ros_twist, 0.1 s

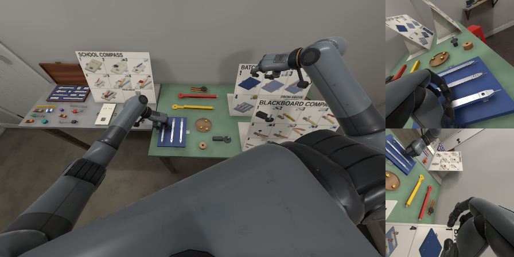R 431 -505 298, 35 -27 -90, 73 68 7, 11, tips 18 27 108, 26 65 109, 6 44 74, -13 40 66. L 512 -17 19, -18 1 -98, 20 98 -3, 0, tips 17 -33 107, 25 -55 109, 6 -45 64, -14 -43 56. Base. Head -24 61. Camera 110 -26 695, 44 -19 -88, -40 -92 0

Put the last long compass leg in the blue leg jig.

right_twist: {linear: {x: 0.000, y: 0.000, z: 0.000}, angular: {x: 0.00, y: 0.00, z: 0.00}}
right_gripper: {position: 0.011}
right_thumb: {thumb_x: 0.000, thumb_y: 0.000, thumb_z: 0.000}
right_index: {index_x: 0.000, index_y: 0.000, index_z: 0.000}
right_middle: {middle_x: 0.000, middle_y: 0.000, middle_z: 0.000}
right_ring: {ring_x: 0.000, ring_y: 0.000, ring_z: 0.000}
left_twist: {linear: {x: 0.000, y: 0.001, z: -0.011}, angular: {x: 0.00, y: 0.00, z: 0.00}}
left_gripper: {position: 0.000}
left_thumb: {thumb_x: 0.000, thumb_y: 0.000, thumb_z: 0.000}
left_index: {index_x: 0.000, index_y: 0.000, index_z: 0.000}
left_middle: {middle_x: 0.000, middle_y: 0.000, middle_z: 0.000}
left_ring: {ring_x: 0.000, ring_y: 0.000, ring_z: 0.000}
cmd_vel: {linear: {x: 0.000, y: 0.000}, angular: {z: 0.00}}
head: {pan: 0.00, tilt: 0.00}
